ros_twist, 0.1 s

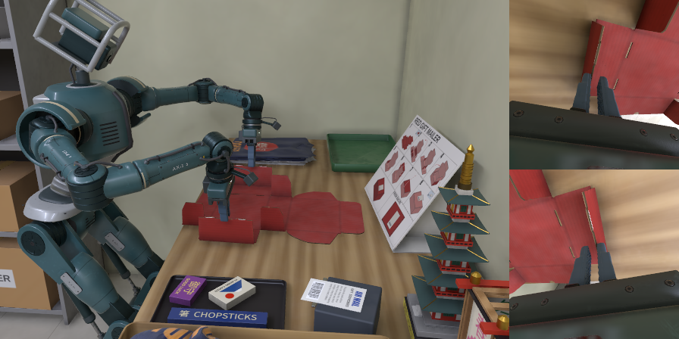R 506 -191 85, 0 23 -97, 4 -97 -23, 11. L 493 217 85, 2 -23 -97, 3 -97 23, 12. Base. Camera 808 -1247 617, -19 92 -35, 98 20 -1

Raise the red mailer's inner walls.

right_twist: {linear: {x: 0.006, y: -0.005, z: -0.009}, angular: {x: -0.23, y: -0.01, z: 0.00}}
right_gripper: {position: 0.000}
left_twist: {linear: {x: 0.004, y: 0.003, z: -0.008}, angular: {x: 0.15, y: 0.05, z: 0.00}}
left_gripper: {position: 0.001}
cmd_vel: {linear: {x: 0.000, y: 0.000}, angular: {z: 0.00}}
